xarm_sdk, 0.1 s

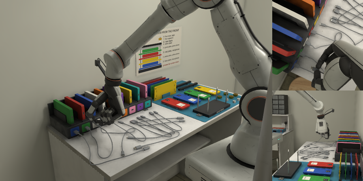R 586 320 89, 11 72 -68, 10 -69 -71, 0, tips 24 52 155, 26 79 157, 9 64 90, -14 61 80, -31 59 72. Base. Camera -317 684 572, 79 -51 -34, -55 -84 -2
arm.set_servo_cartesian([586.3, 319.7, 89.3, -133.8, -8.7, -0.7])
arm.set_gripper_position(0)
arm.move_thumb(23.7, 51.8, 154.9)
arm.move_index(26.3, 78.7, 157.3)
arm.move_middle(9.3, 63.5, 89.5)
arm.move_ring(-14.2, 61.0, 79.6)
arm.move_little(-31.4, 59.3, 72.5)
base.move(0.0, 0.0, 0.0)

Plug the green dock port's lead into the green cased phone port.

arm.set_servo_cartesian([581.9, 332.5, 100.0, -124.8, -7.6, -2.5])
arm.move_thumb(29.2, 80.3, 138.4)
arm.move_index(32.4, 51.6, 138.6)
arm.move_middle(9.3, 63.6, 89.5)
arm.move_ring(-14.4, 61.3, 79.3)
arm.move_little(-30.2, 59.4, 73.0)
